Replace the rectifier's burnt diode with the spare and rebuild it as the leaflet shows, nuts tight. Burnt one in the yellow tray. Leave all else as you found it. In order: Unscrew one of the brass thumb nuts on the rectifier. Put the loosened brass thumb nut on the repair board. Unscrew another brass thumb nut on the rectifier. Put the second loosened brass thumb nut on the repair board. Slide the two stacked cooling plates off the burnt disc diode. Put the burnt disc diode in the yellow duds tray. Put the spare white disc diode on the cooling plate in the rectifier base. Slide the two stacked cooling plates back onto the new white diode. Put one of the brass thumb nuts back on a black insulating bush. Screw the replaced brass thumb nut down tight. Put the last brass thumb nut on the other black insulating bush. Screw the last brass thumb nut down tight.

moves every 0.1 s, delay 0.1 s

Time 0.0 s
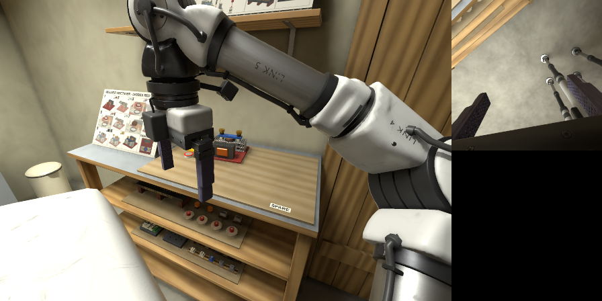C525 R483546318501600501567500426110e558531296 E548525

hold
R500499500
R500495500e500495500
R500490500e500489500
R500484500e500484500
R500480500e500481500
R500475500e499477500
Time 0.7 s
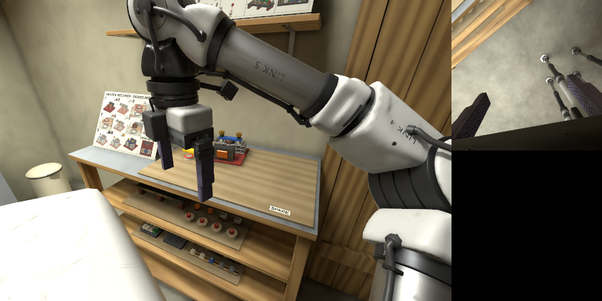C525 R482547320501600501566500425110e557532296 E548525

R500473500e499475499
R500474500e499476499
R500477500e499478500
R500480500e500479500
R500479500e500479500
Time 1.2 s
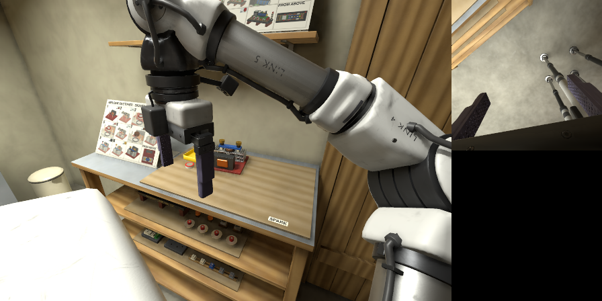C525 R483545319501600501566500425110e558531296 E548525

R500480500e500479500
R500478500e500479500
R500479500e500479500
R500479500e500479500
R500480500e500479500
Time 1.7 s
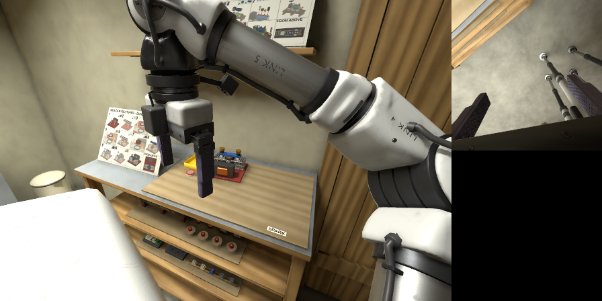C526 R484545318501600501566500425110e558531295 E548525

R500481500e501480500
R500479500e500479500
R500479500e500479500
R500478500e500479500
R500479500e500479500
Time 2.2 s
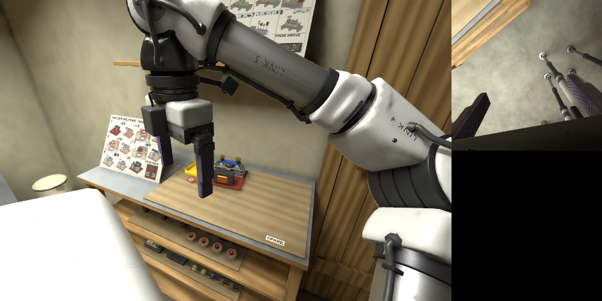C526 R482544320501600501566500425110e556530297 E548525

R500479500e500479500
R500480500e500479500
R500480500e500479500
R500480500e500479501
R500478500e500478501
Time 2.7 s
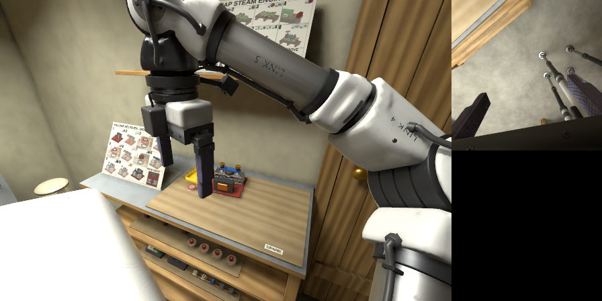C525 R484545317501600501566500425110e558531294 E548525

R500479500e501478500
R500482500e502479500
R500488500e502484501
R500493500e501491501
hold
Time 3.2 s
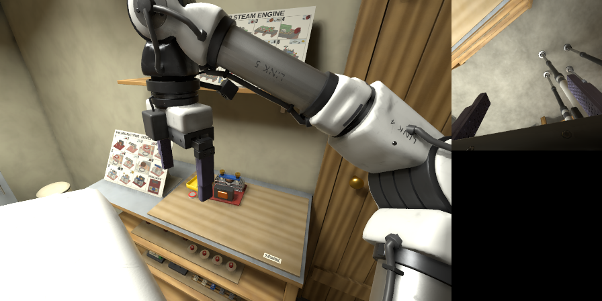C525 R485542318501600501567500426110e560527296 E548525

hold
hold
R500499500 B504504506
B511511516
B521520530
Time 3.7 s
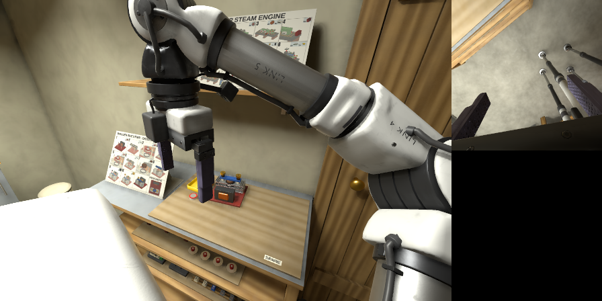C526 R481544316501600501566500425110e557529293 E548525

B529528542
B536535552
B540540559
B542543563
B542543564
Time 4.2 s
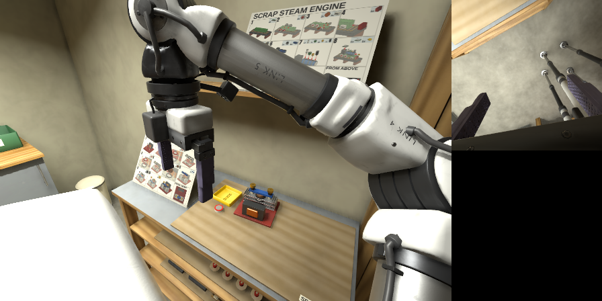C525 R482548321501600501568500426110e559532295 E548525

B541542562
B538538557
B532533549
B525525538
B517517526
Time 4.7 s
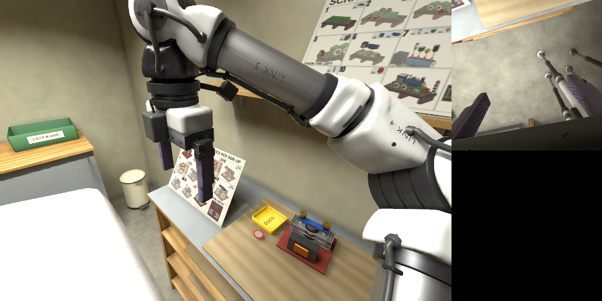C526 R481547321501600500568500426110e557532296 E548525

B509508513
hold
hold
hold
hold
